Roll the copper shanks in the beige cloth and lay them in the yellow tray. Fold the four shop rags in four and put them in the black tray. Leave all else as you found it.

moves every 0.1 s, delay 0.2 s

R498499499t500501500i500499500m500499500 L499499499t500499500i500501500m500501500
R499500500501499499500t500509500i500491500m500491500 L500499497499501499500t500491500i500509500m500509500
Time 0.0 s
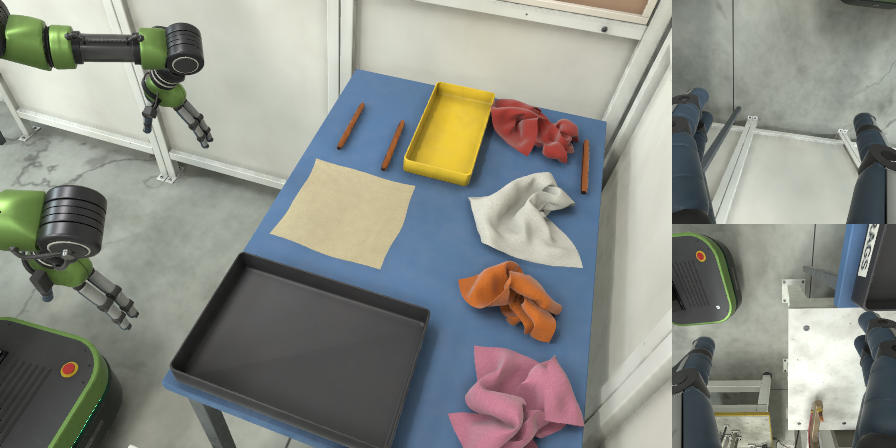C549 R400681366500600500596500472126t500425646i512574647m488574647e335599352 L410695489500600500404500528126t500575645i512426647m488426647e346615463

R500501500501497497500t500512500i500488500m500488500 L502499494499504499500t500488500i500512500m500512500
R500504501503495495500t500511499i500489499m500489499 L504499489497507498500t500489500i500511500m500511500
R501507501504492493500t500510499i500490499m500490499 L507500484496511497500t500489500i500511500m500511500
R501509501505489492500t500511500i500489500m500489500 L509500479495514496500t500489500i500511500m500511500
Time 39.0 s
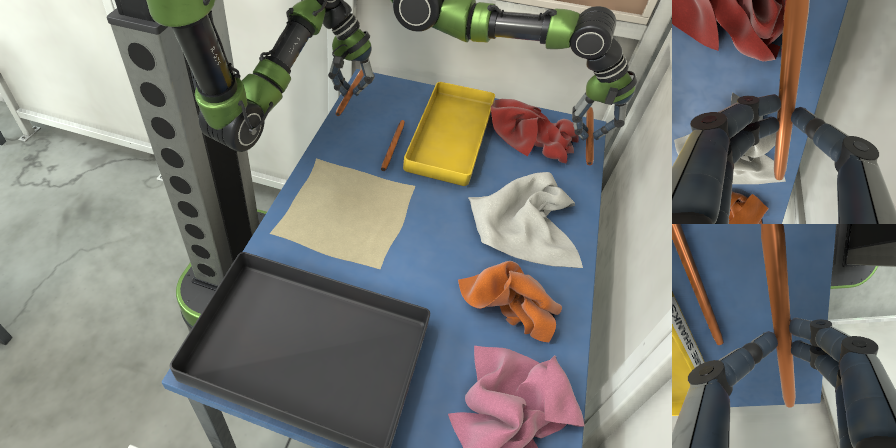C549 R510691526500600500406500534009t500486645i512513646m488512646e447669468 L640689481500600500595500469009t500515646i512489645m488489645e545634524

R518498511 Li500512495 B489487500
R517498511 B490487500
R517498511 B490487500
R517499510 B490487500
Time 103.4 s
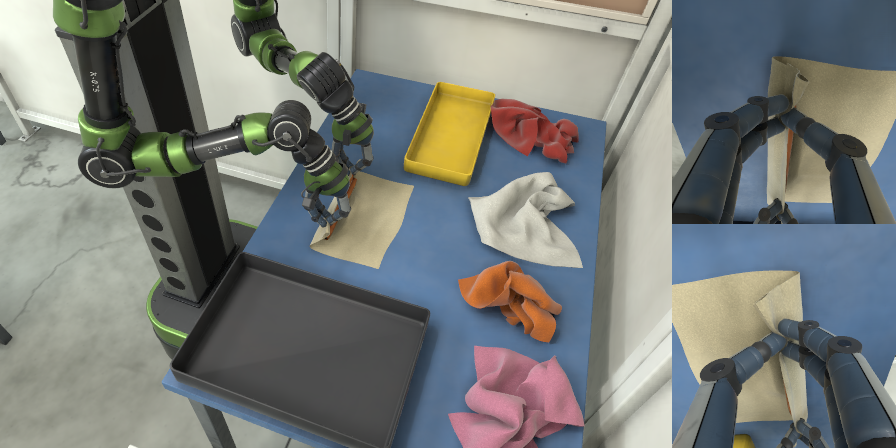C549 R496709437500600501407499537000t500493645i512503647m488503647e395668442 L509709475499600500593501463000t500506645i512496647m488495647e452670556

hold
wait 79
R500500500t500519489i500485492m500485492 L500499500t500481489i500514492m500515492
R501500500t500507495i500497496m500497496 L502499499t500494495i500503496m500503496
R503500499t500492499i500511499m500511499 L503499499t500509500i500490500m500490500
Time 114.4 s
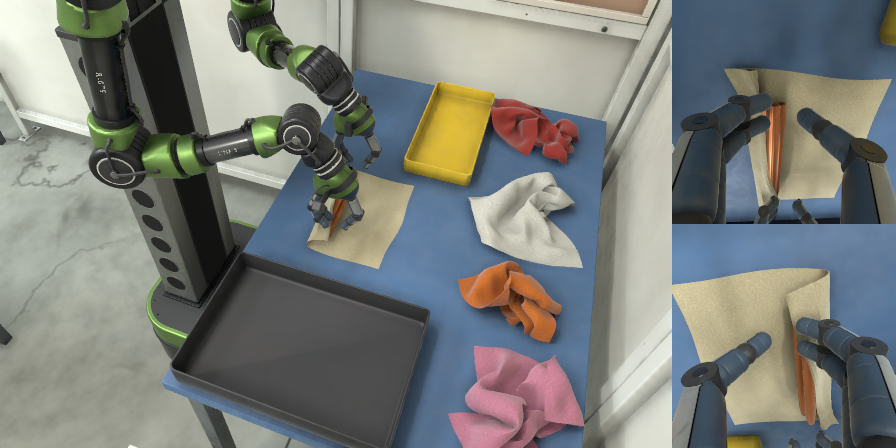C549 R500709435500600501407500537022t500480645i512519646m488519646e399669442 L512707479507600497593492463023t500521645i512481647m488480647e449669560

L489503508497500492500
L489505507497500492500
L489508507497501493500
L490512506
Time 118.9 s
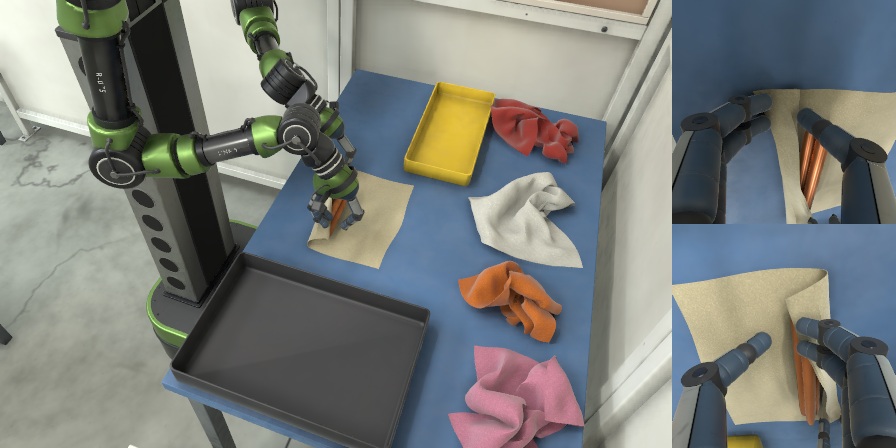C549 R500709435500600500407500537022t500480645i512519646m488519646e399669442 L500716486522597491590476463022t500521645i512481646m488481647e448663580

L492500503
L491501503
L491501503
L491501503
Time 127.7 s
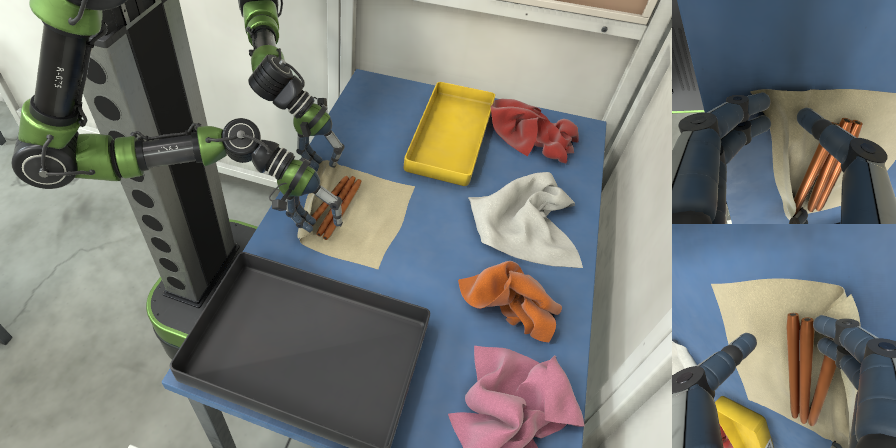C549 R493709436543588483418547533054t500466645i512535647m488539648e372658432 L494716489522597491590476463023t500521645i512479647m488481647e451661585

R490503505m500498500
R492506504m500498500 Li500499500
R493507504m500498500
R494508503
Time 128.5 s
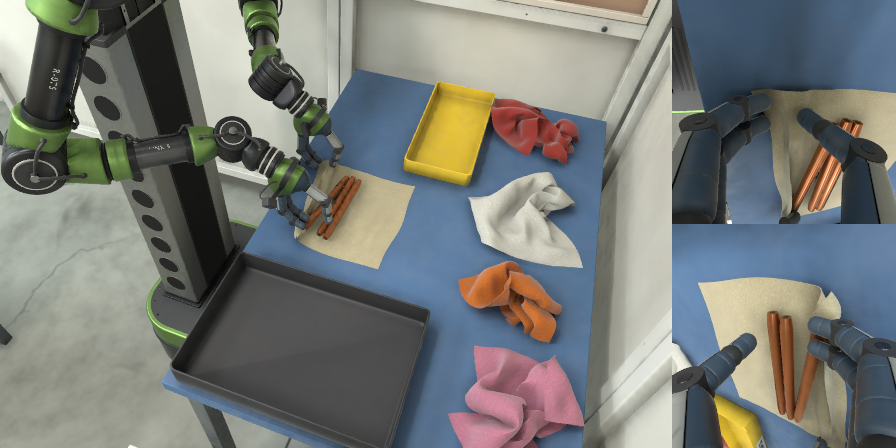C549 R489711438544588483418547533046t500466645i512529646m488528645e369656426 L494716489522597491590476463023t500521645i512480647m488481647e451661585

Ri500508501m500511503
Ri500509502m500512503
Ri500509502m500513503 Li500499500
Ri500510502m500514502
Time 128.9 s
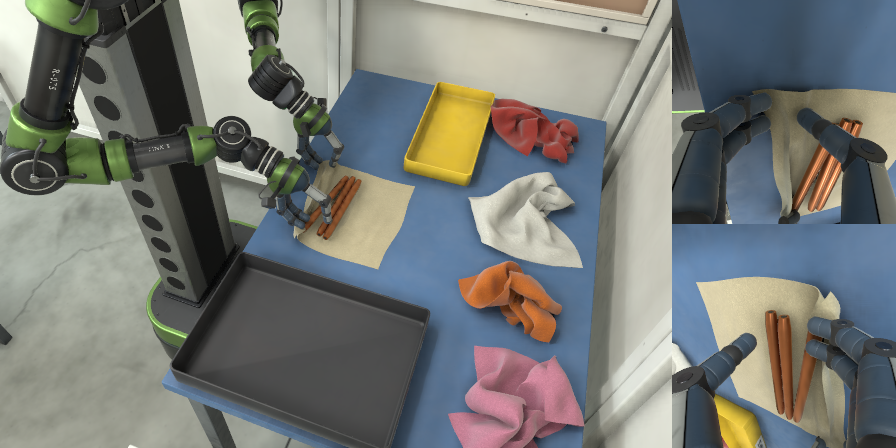C549 R488711438543588483418547533045t500466645i512529645m488527646e369656426 L494716489522597491590476463023t500521645i512481647m488481647e451661585

Rm500515502
R500507499i500510501m500516502
Rm500516502
R500500499i500511502m500517502
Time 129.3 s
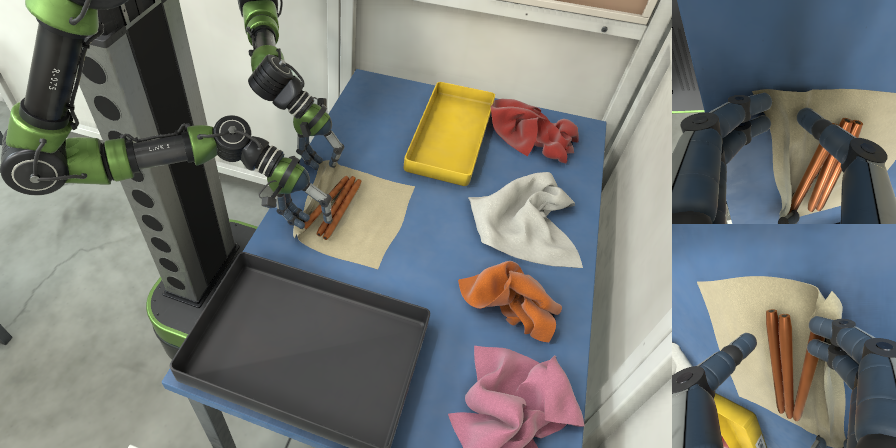C549 R488711438543588483418547533047t500466645i512531646m488529646e369656426 L494716489522597491590476463023t500521645i512481647m488481647e451661585

hold
Ri500511502m500517502
Ri500508501
hold
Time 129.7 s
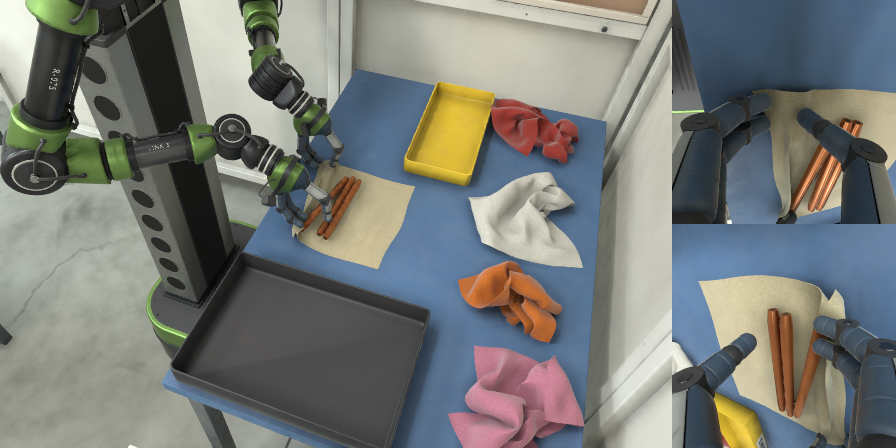C549 R488710439543589483418546533052t500466645i512535647m488535647e369656426 L494716489522597491590476463023t500521645i512481647m488481647e451661585

Ri500505501m500511501
hold
Ri500504500m500510501
Ri500503500m500509501
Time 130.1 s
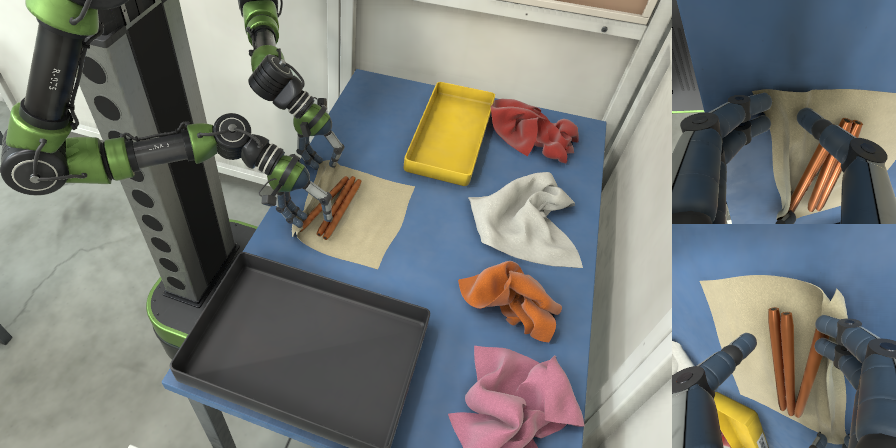C549 R488710439543589483418547533053t500466645i512536647m488536647e369656426 L494716489522597491590476463023t500521645i512481647m488481647e451661585

hold
Ri500502500m500508501
R500503498
R500501498i500501500m500507501
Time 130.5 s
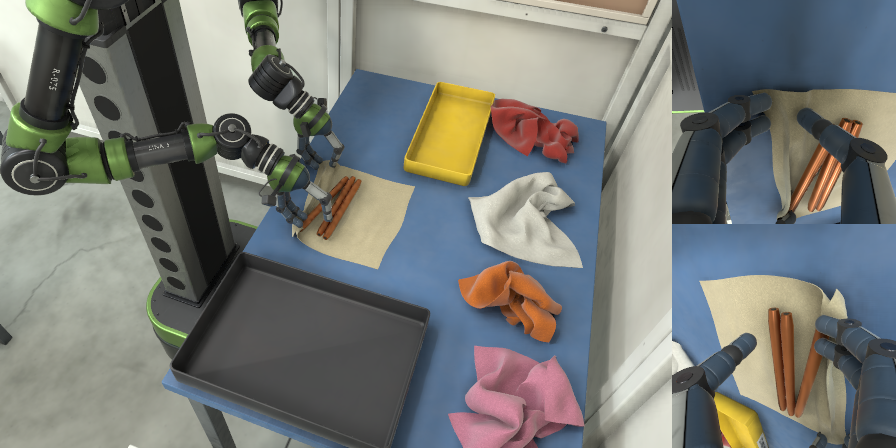C549 R488710439543589483418547533053t500466645i512536647m488536647e369656426 L494716489522597491590476463023t500521645i512481647m488481647e451661585

R500497498 Li500500499
R499494499i500500501
R499493499i500498500m500505501
R500494500i500497499m500501500 Li500500501
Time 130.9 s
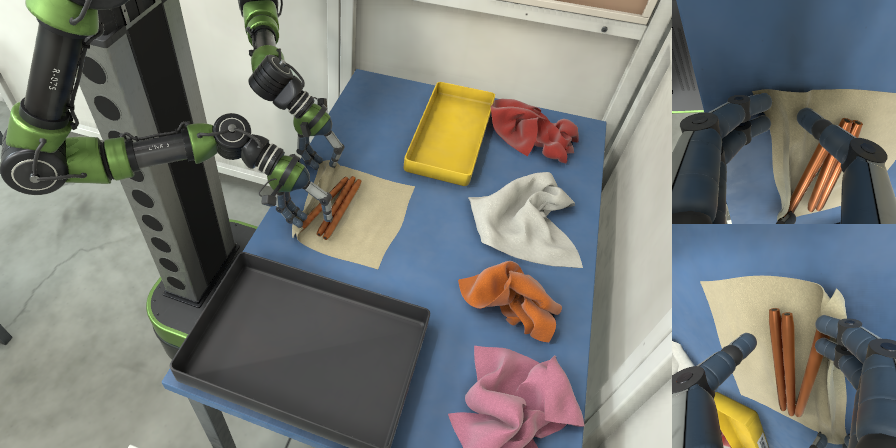C549 R488709438543589483418546533054t500466645i512537647m488538647e369656426 L494716488522597491590476463023t500521645i512481646m488481647e451661585

R500496500i500497499m500494499 Li500500501
Rm500492499
hold
hold
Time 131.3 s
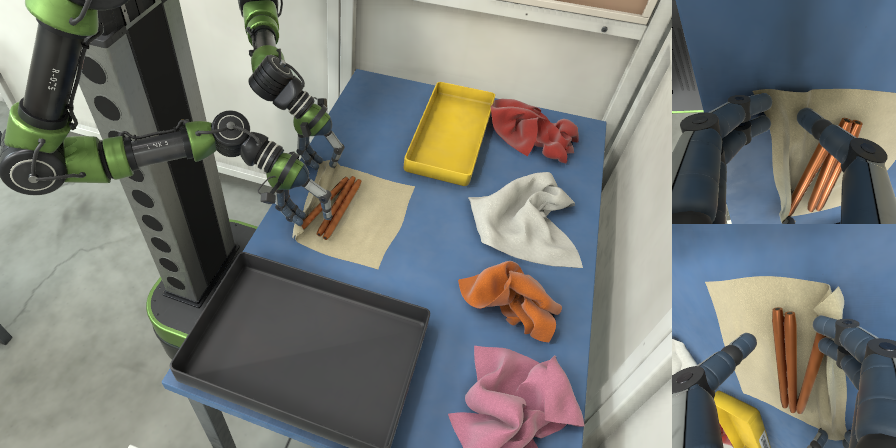C549 R488707438543588483418547533053t500466645i512534646m488538647e369656426 L494716488522597491590476463023t500521645i512481647m488481647e451661585

hold
R501500504
R501500507
R502500512
R502500514
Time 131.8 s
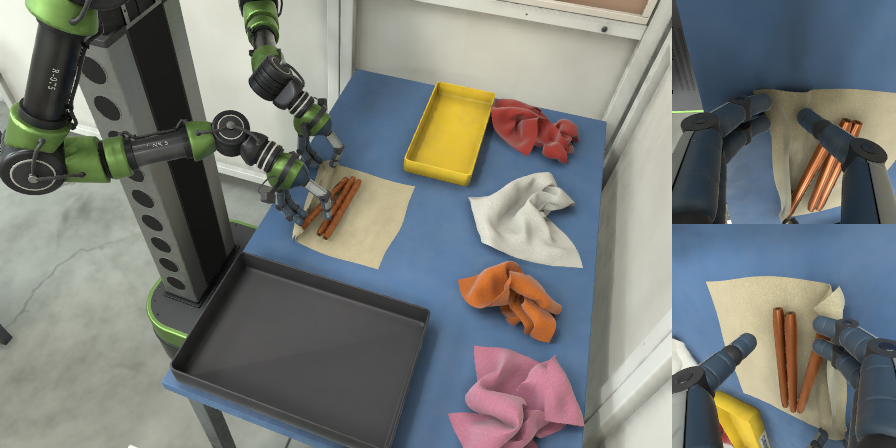C549 R488707438543588483418547533051t500466645i512534646m488534647e369656426 L494716488522597491590476463023t500521645i512481647m488481647e451661585

R502500516 Li500499500
R502500516
R503501516
R502503515
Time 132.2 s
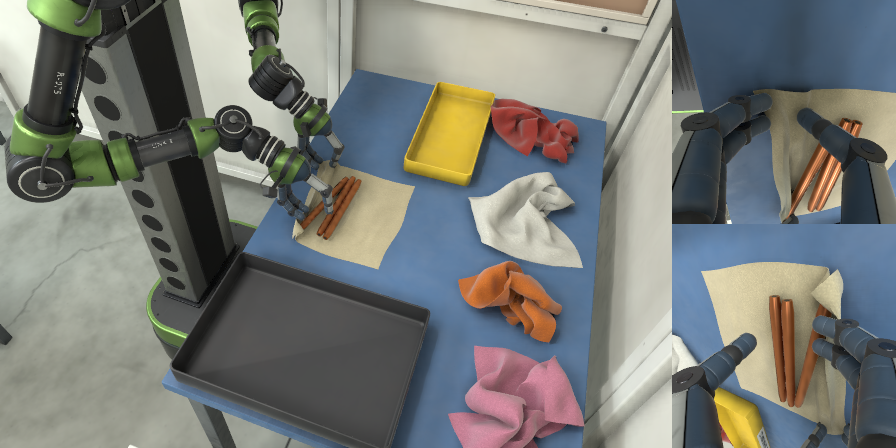C549 R489707442543588482418547533051t500466645i512534646m488534647e373657422 L494716488522597491590476463023t500521645i512481647m488481647e451661585

R501506513
R500509510
R500510507
R499510504
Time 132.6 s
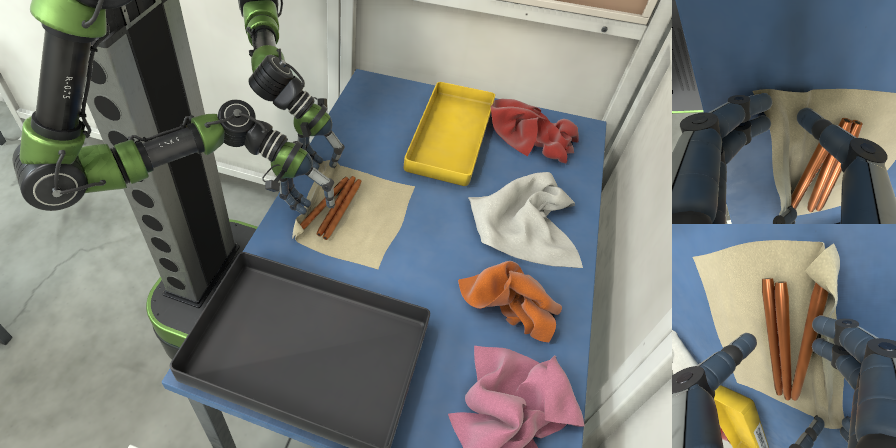C549 R490708447543588482418547533051t500466645i512534646m488534647e377659419 L494716488522597491590476463023t500521645i512481647m488481647e451661585

R499507502
hold
hold
hold
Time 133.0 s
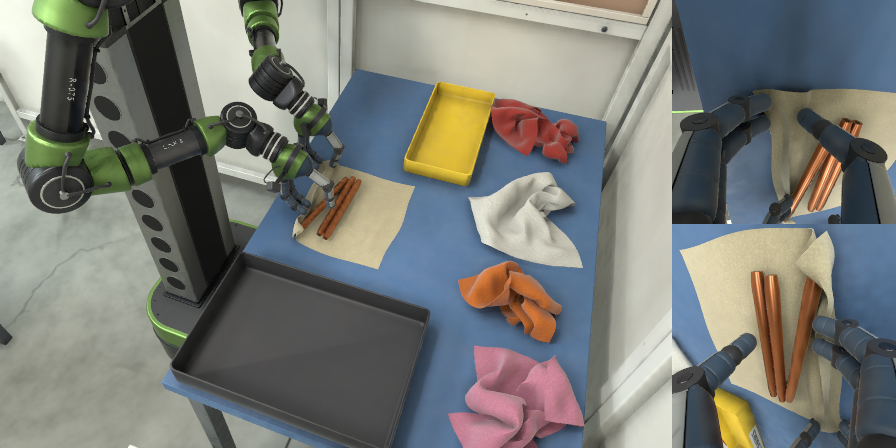C549 R490711449543588483418547533051t500466645i512534646m488534647e379659418 L494716488522597491590476463023t500521645i512481647m488481647e451661585

hold
R500500500
R501500500
R502500500
R503500499
R504500499
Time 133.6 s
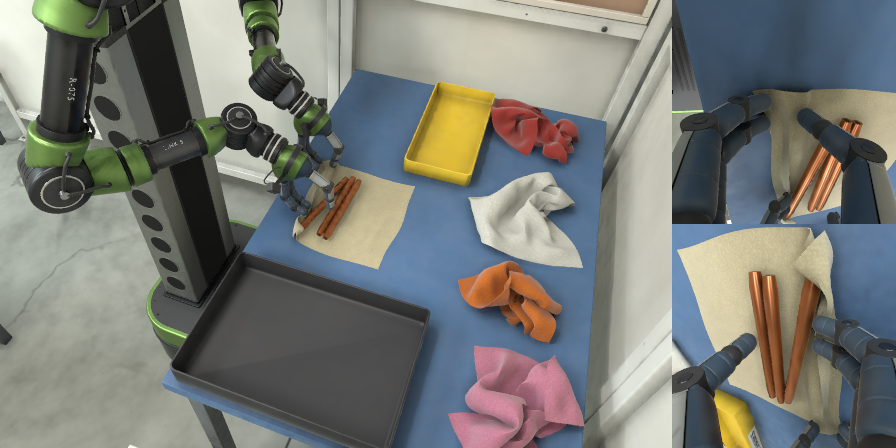C549 R490712449543588483418547533051t500466645i512534646m488534647e379659418 L494716488522597491590476463023t500521645i512481647m488481647e451661585

R504500499
R504499499
R504499499
R504499498
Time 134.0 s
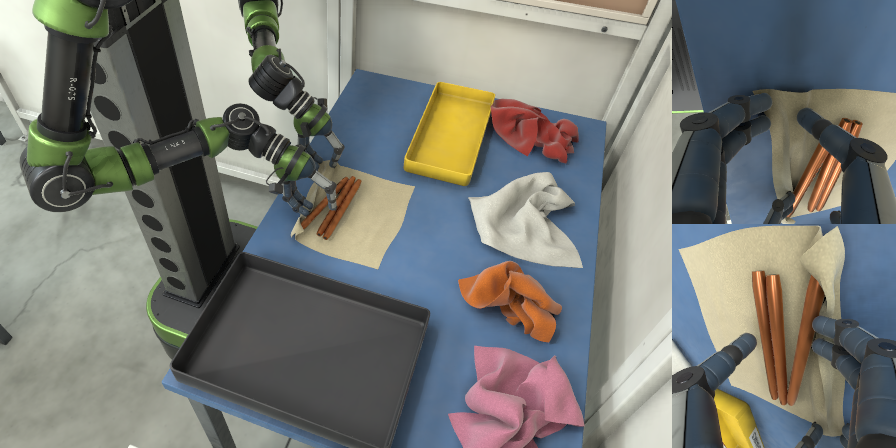C549 R491712449543588482418547533051t500466645i512534646m488534647e380660419 L494716488522597491590476463023t500521645i512481646m488481647e451661585

R505500498
R504500498
R504500499
R504500499
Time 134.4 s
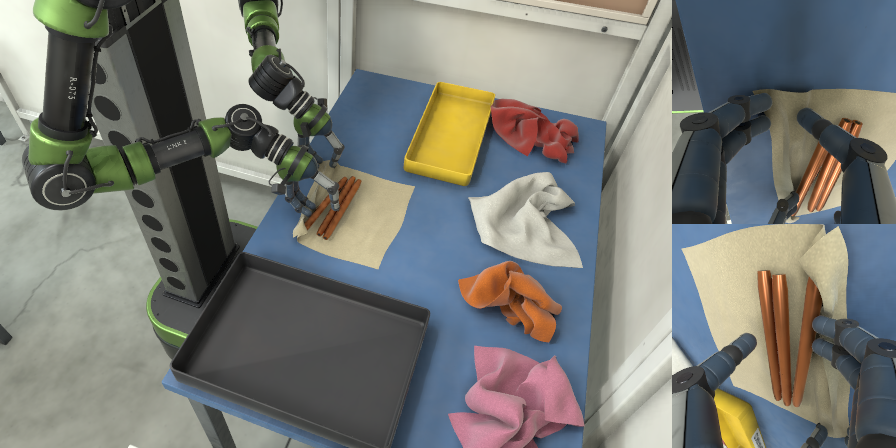C549 R493712448543588483418547533051t500466645i512534646m488534647e380660421 L494716488522597491590476463023t500521645i512481646m488481647e451661585

R504500499i500499500
R504500498
R504500498
R504500498
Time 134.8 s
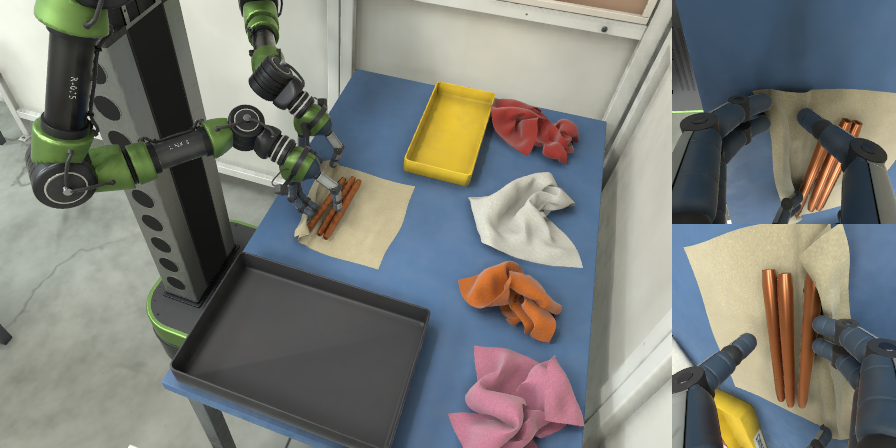C549 R494712448543588483418547533051t500466645i512534646m488534647e380661422 L494716488522597491590476463023t500521645i512481646m488481647e451661585

R504500498
R504500499
R504500499
hold
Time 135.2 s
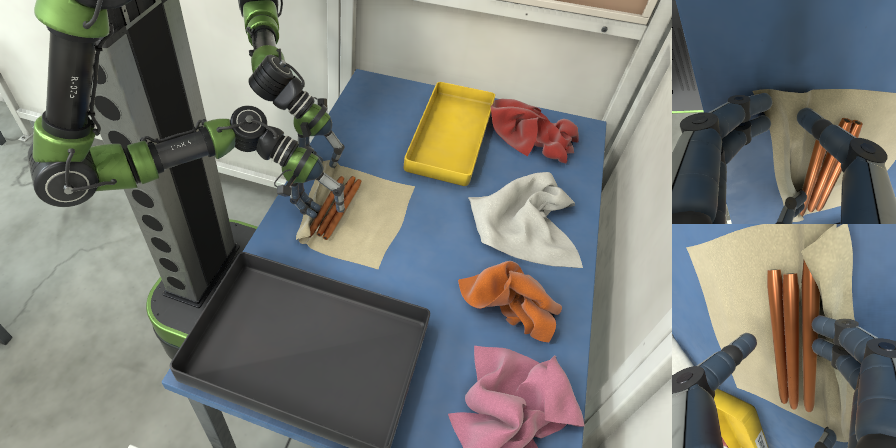C549 R495712447543588483418547533051t500466645i512533646m488534647e380661424 L494716488522597491590476463023t500521645i512481646m488481647e451661585

hold
hold
Li500499501
hold
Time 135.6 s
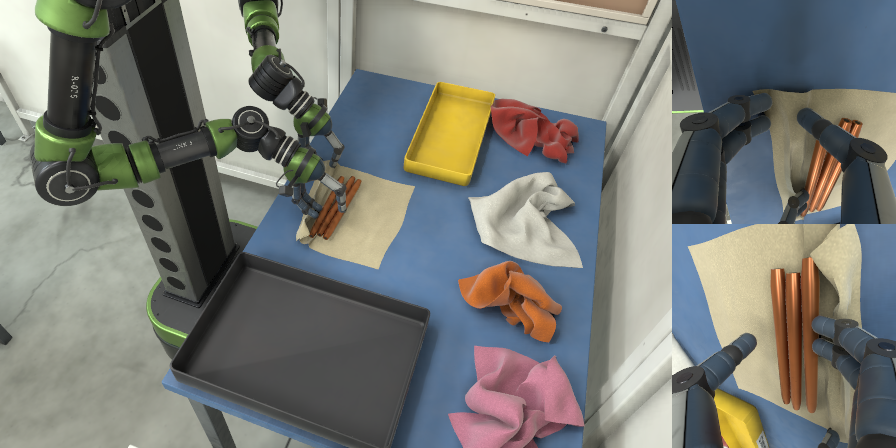C549 R496712447543588483418547533051t500466645i512533646m488534647e380661424 L494716488522597491590476463023t500521645i512481646m488481647e451661585

hold
Rm500499499
R499498500
R498494500i500500501 Li500499500
R496490498
R493488496m500500501
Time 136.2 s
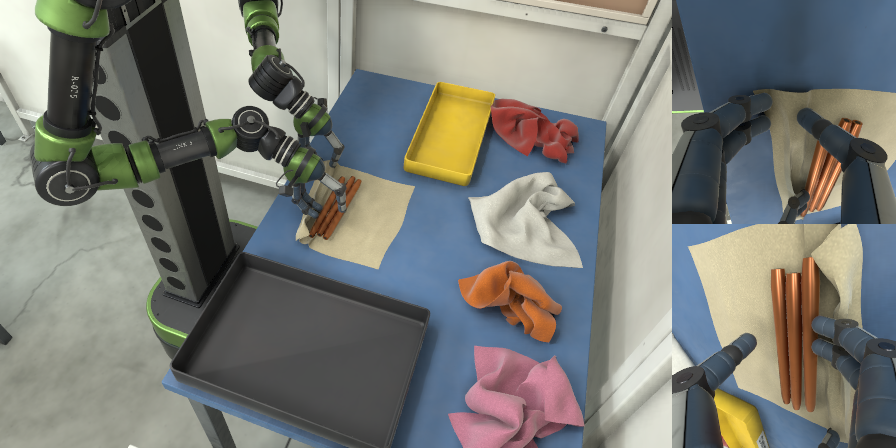C549 R496711447543588483418547533050t500466645i512533646m488533646e380661424 L494716488522597491590476463023t500521645i512481647m488481647e451661585

R491490492i500500499
R489494488i500500499
R489498484
R488500483
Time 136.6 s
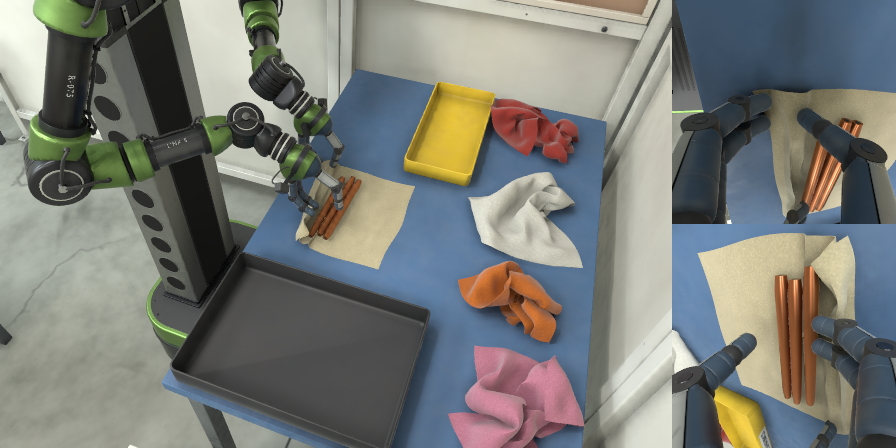C549 R494708445543588483418547533050t500466645i512533647m488533647e378660424 L494716488522597491590476463023t500521645i512481647m488481647e451661585

R488501482
R488501483
R488501483
R490501485
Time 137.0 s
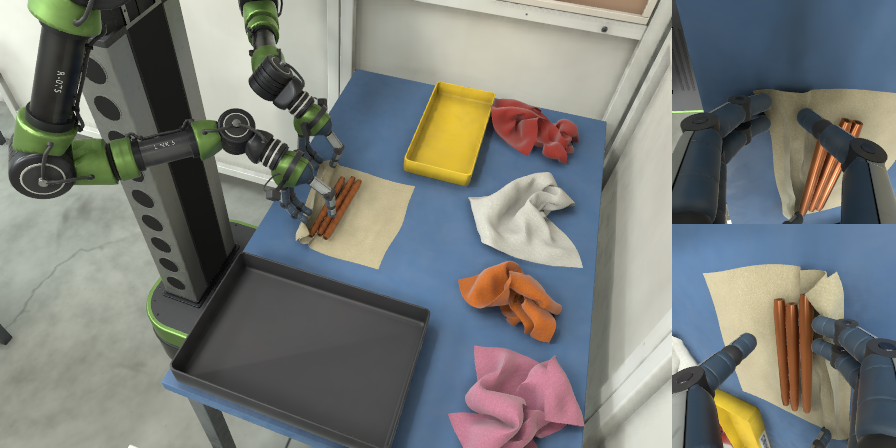C549 R490708440543588483418547533050t500466645i512533646m488533647e372657425 L494716488522597491590476463023t500521645i512481647m488481647e451661585

R492500489
R496500494
R498500497
hold
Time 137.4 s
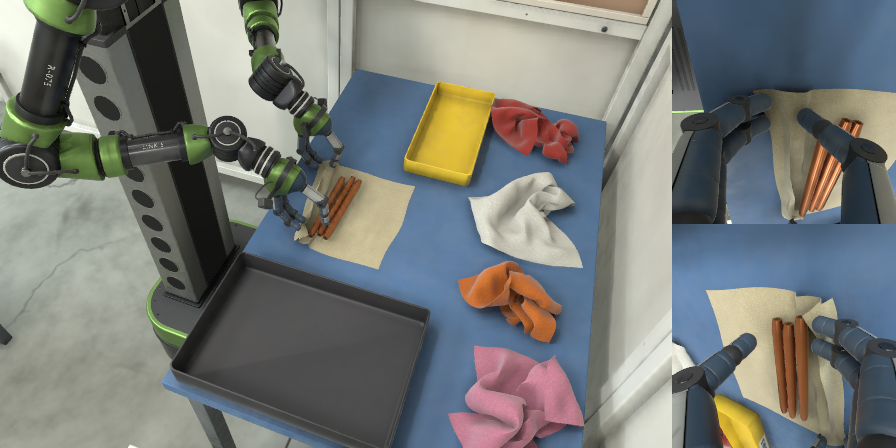C549 R487708435543588483418547533050t500466645i512533646m488533647e366655429 L494716488522597491590476463023t500521645i512481647m488481647e451661585

hold
Li500498500
hold
R501503501
R501506501
R502509502
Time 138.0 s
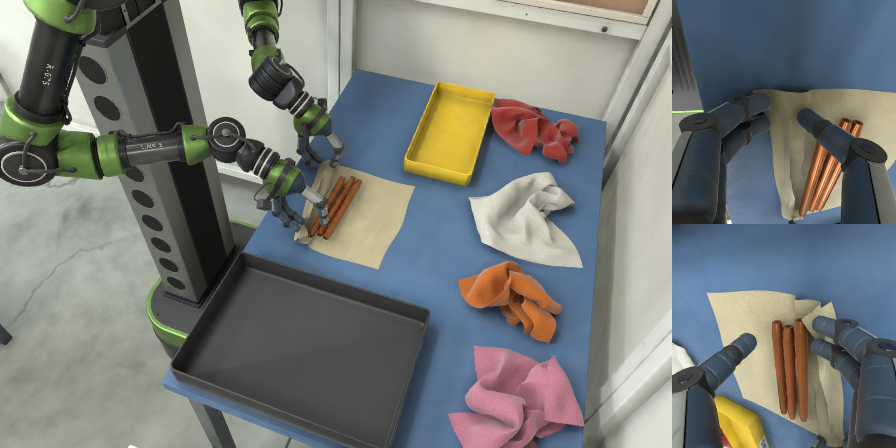C549 R487708435543588483418547533050t500466645i512533646m488533647e365654429 L494716488522597491590476463023t500521645i512480646m488481647e451661585

R502510502 Li500500501
hold
hold
hold
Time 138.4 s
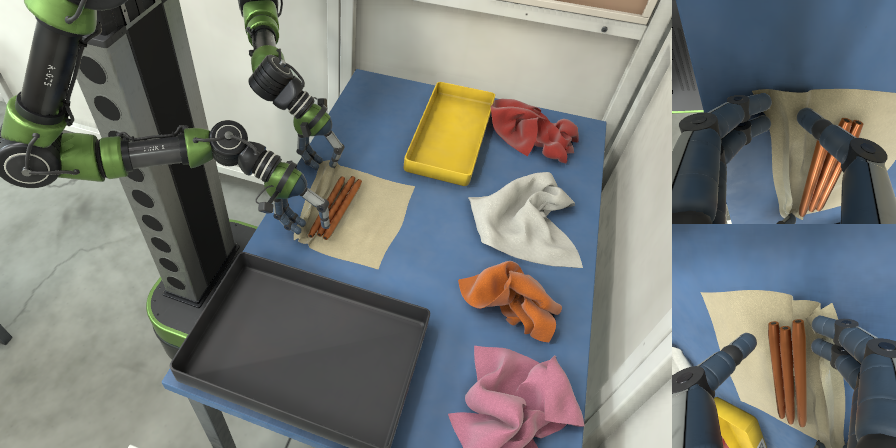C549 R487711435543588483418547533050t500466645i512533646m488533647e366655429 L494716488522597491590476463023t500521645i512480647m488481647e451661585

R500501500 Li500499500
hold
hold
hold
R500500500
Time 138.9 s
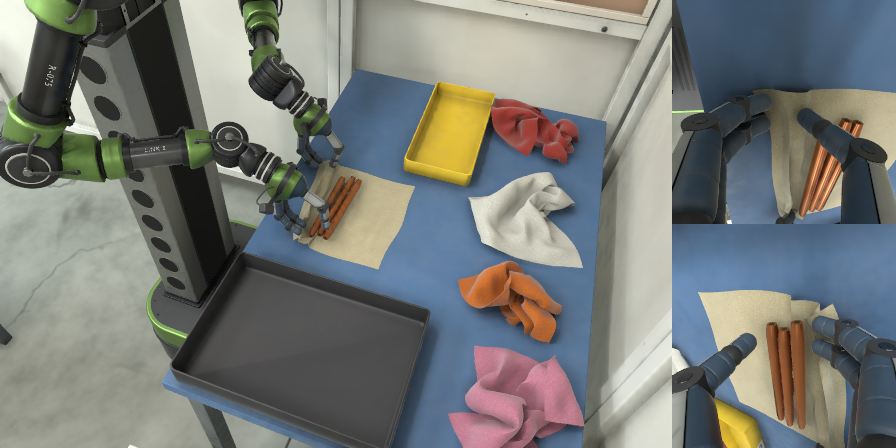C549 R487712435543588483418547533050t500466645i512533646m488533647e367655429 L494716488522597491590476463023t500521645i512481647m488481647e451661585

R500501500
R500502500
R500502500
R500502500
R500502500
hold
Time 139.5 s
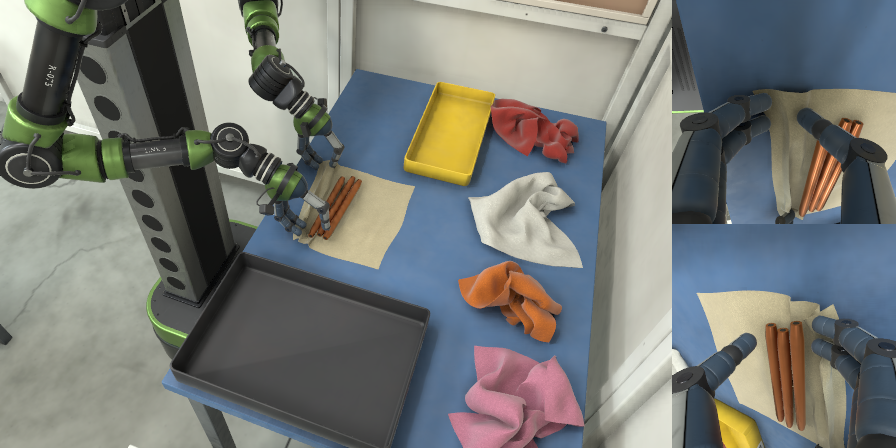C549 R487713435543588483418547533050t500466645i512533646m488533647e367655429 L494716488522597491590476463023t500521645i512481647m488481647e451661585

R500502500
R500502500m500501500
R500502500
R500502500
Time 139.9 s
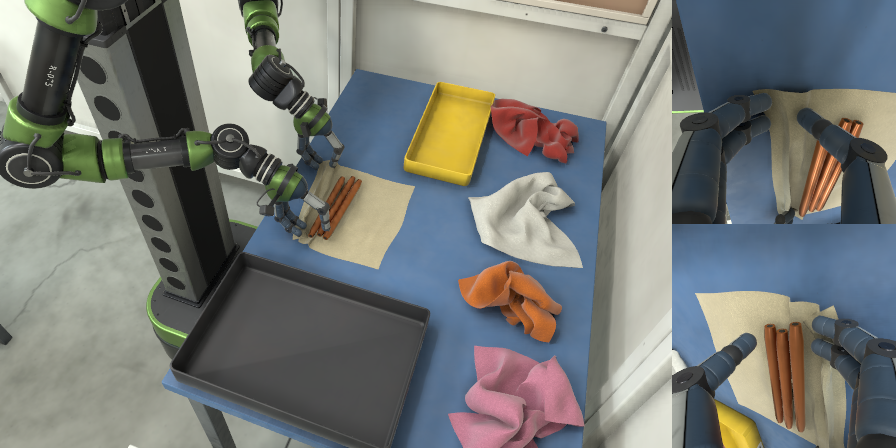C549 R487713435543588483418547533050t500466645i512533646m488533647e367655429 L494716488522597491590476463023t500521645i512481647m488481647e451661585

R500502500
R500502500
R500502500
R500500500i500501501m500501500
hold
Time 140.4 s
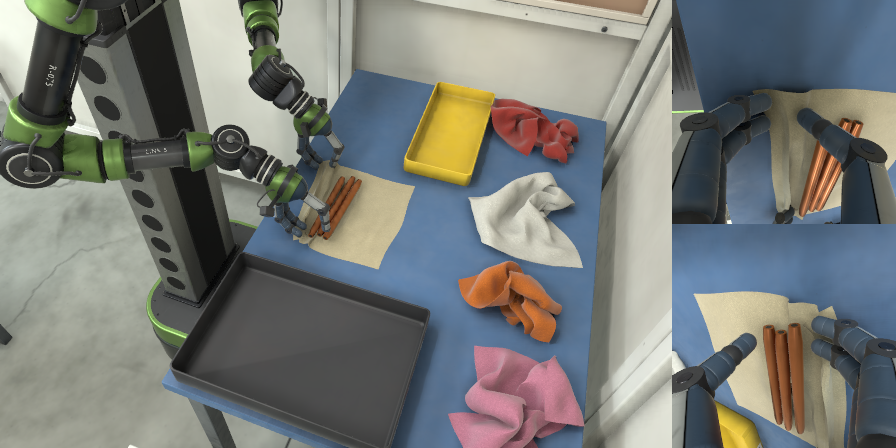C549 R487714435543588483418547533049t500466645i512532646m488532647e367655429 L494716488522597491590476463023t500521645i512481647m488481647e451661585

Rm500502500
hold
Ri500502501m500501500
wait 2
R499500500
R498501501i500503500
R496501501
R494501502
R493500502
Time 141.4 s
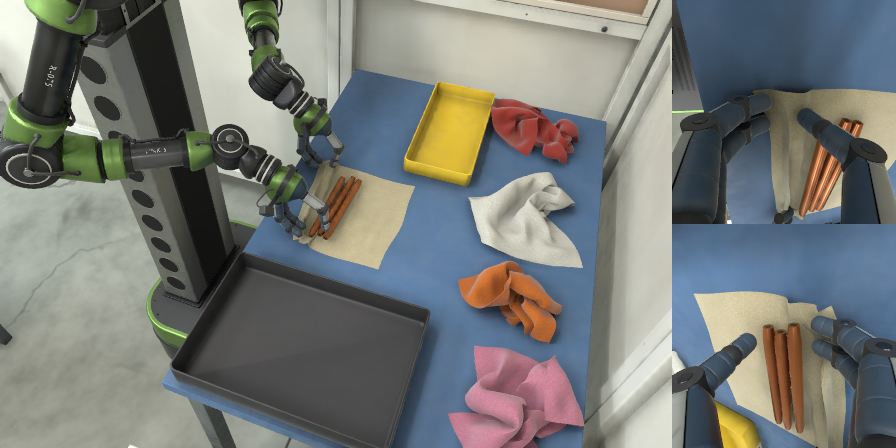C549 R487714435543588483418547533050t500466645i512532647m488533646e367655429 L494716488522597491590476463023t500521645i512481647m488481647e451661585

R493500502
R493501502i500504500
R493501502
R493501502
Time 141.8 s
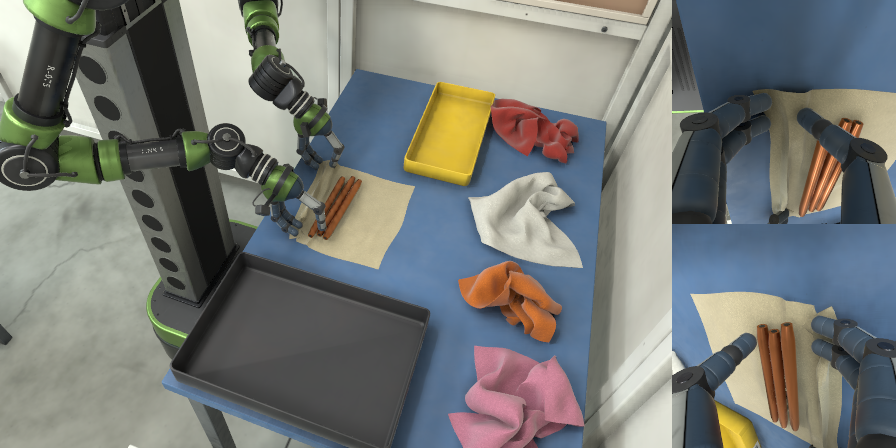C549 R485714436543588483418547533050t500466645i512533647m488533646e366654427 L494716488522597491590476463023t500521645i512481647m488481647e451661585

R493500502
R493500502
R493500502i500503501
R493501503m500502501
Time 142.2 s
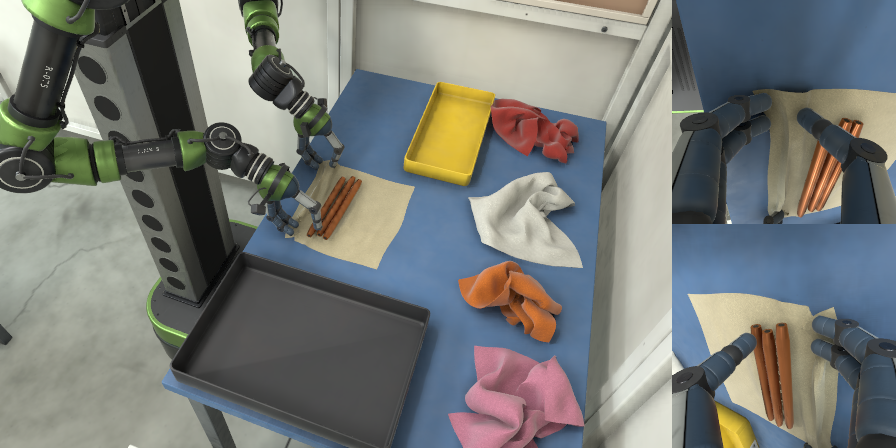C549 R483714436543588483418547533050t500466645i512534646m488532646e365653424 L494716488522597491590476463023t500521645i512481647m488481647e451661585

R493501502
R493501502
R493500502
R493501503m500502500 Li500500501
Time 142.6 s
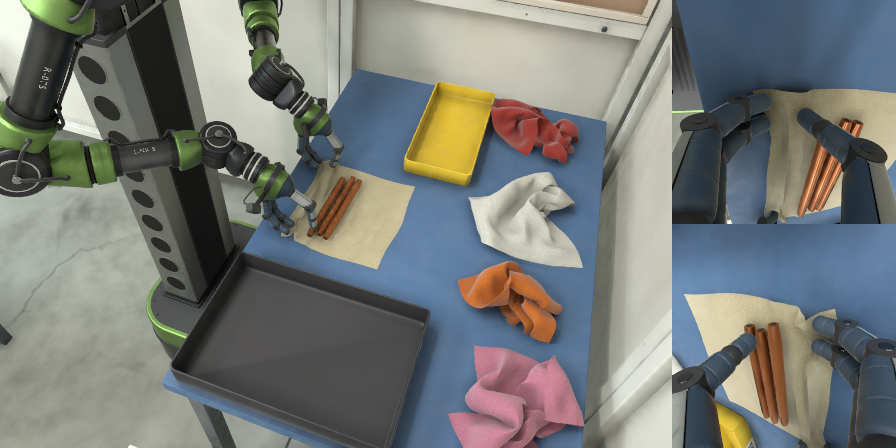C549 R480714437543588483418547533050t500466645i512533646m488533647e365652421 L494716488522597491590476463023t500521645i512481647m488481647e451661585

R493501502
R493501502
R493501502 Li500499500
R493501502
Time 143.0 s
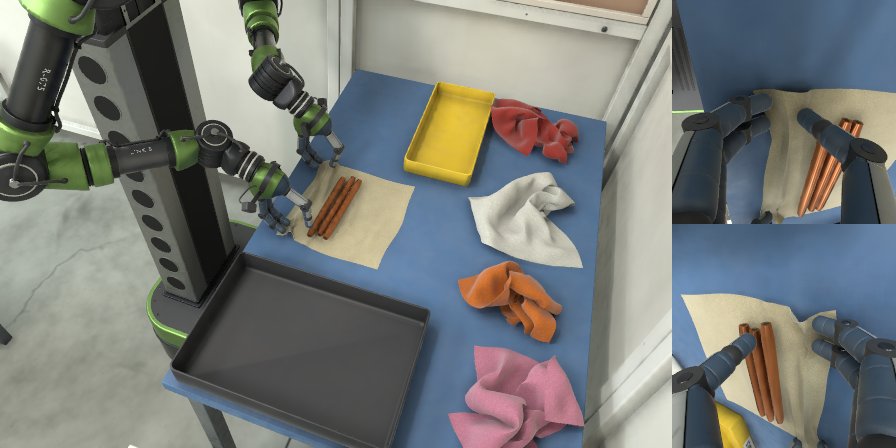C549 R478714438543588483418547533050t500466645i512533647m488533647e365651417 L494716488522597491590476463022t500521645i512481647m488481647e451661585

R494501502
R494501502 Li500499500
R495501502m500502500
hold
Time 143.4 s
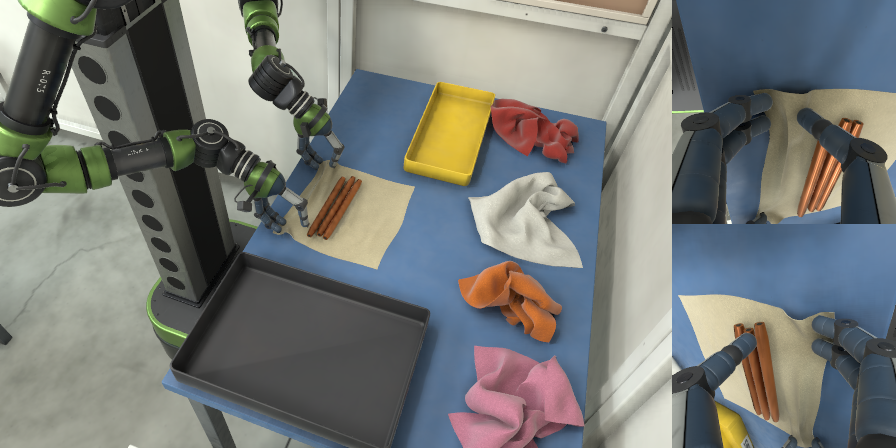C549 R476714438543588483418547533050t500466645i512533647m488533647e365650413 L494716488522597491590476463023t500521645i512481647m488481647e451661585

Li500499500
hold
hold
R500498500501500501500t500507500i500493500m500493500 L500498500t500498500i500501500m500502500
R500496500501500502500t500512500i500488500m500488500 L500496500t500495499i500504499m500504499
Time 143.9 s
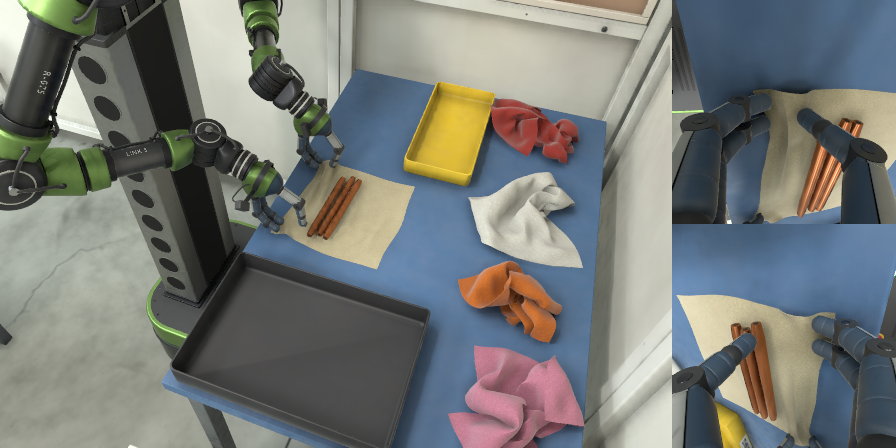C549 R475714439543588483418547533050t500466645i512533647m488533647e366649411 L494716488522597491590476463023t500521645i512481646m488481647e451661585

R499497500502500505500t500512500i500488500m500488500 L500496500501500502500t500498500i500501500m500502500
R499498501503500507500t500502500i500498500m500498500 L500497500501500504500t500501500m500499500
R499500501504500509500t500509497i500493498m500493498 L500498500502500505500
R499501501504500510500t500502500i500498500m500499500 L500499500502500505500m500499500
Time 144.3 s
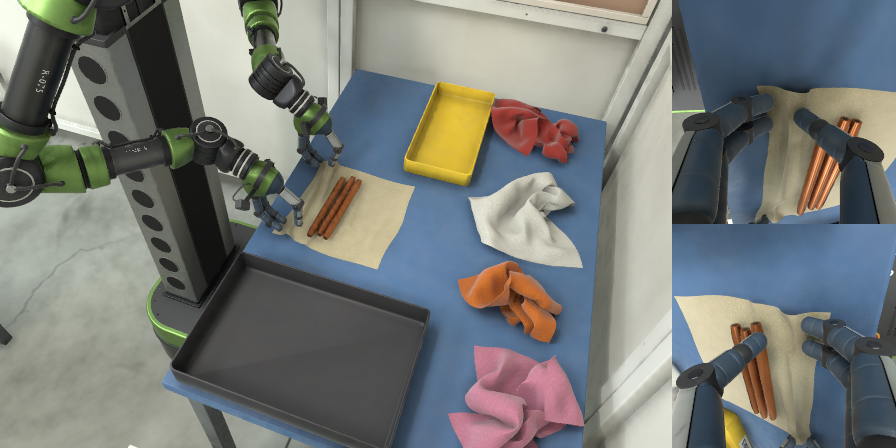C549 R475713439540590484416543534029t500477645i512522647m488523647e365649412 L494715488521597491590477463018t500518645i512483646m488483646e451661585

R499501501504500511500t500510497i500492498m500492498 L500500499502500505500
R499502501504500511500t500500502i500499501m500499501 L500501499502500505500
R499502501504500510500t500504499i500497499m500497499 L500501499502500506500
R499502501505500510500t500509497i500492498m500492498 L500500499502500506500
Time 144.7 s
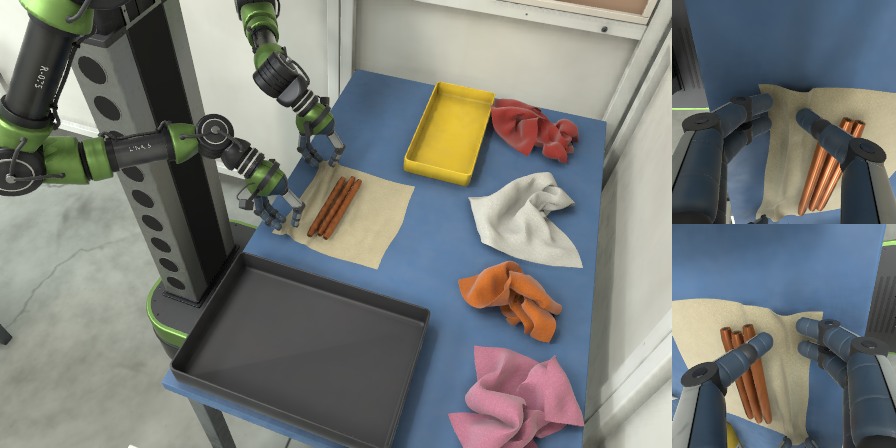C549 R474714439530595488412532535018t500483644i512518646m488518645e363651420 L494715488516599493591483463020t500520645i512482646m488482647e449662583

R499501501505500510500t500498501i500500501m500500501 L500500499502499506500
R499501501505500511500 L500500500502500505500
R499502501504500511500 L500500500503500505500
R499502501504499511500 L500500500503500505500
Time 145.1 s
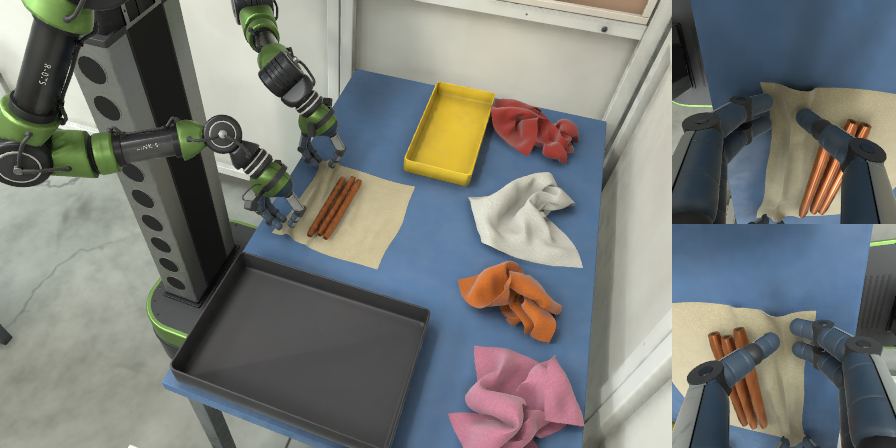C549 R474714439519598493409520537012t500486644i512515646m488515646e364653428 L493715488509599496592490463021t500520645i512482646m488482647e448663580

R499502501504499511500i500501500 L500500499502500506500
R499502501504500510500 L499501499502500506500
R499504501503500508500 L499503500
R499505501502500506500 L500504500
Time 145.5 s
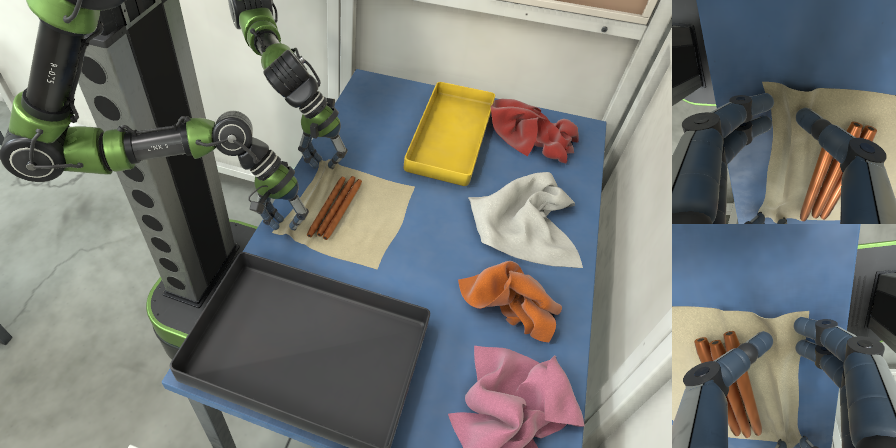C549 R473715440507600497407507537020t500481646i512518647m488518647e367656434 L493715488503600498593497462021t500520645i512482646m488482647e447664577

L500503500501499501500
hold
R500501500
L499500500500500500500
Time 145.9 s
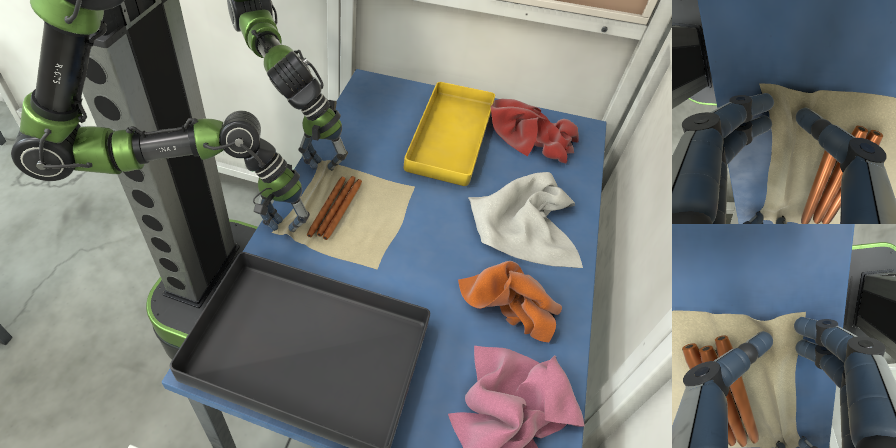C549 R472717440500600500407500537020t500481646i512518647m488518647e370658437 L493716488500600500593500463021t500520645i512482646m488482647e447665575

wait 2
L500500500
R500501500 L500501500
R500502500 L500502500
R500503500 L500503500
